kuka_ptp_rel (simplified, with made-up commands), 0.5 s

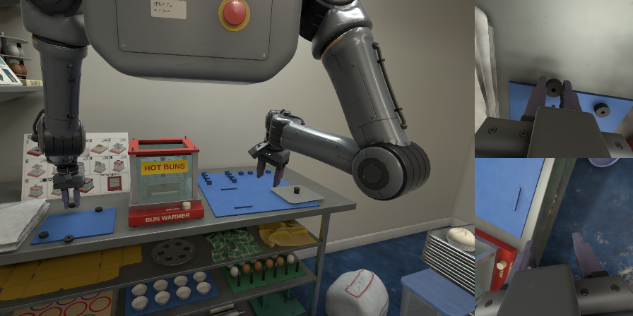R joints -32 17 -18 137 29 -82 41, 295 -226 209, 34 0 -94, -67 -70 -24, 56. L joints 18 14 26 55 -16 -76 1, 472 498 35, 0 0 -100, 25 -97 0, 24. Torso joints 665. Base. Camera -511 -21 482, 96 -12 -25, -11 -99 5

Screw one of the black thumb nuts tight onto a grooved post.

L: PTP_REL {A1 -0.66, A2 -0.63, A3 0.91, A4 3.14, A5 -0.69, A6 -2.38, A7 0.22}
L: GRIP(0.0)
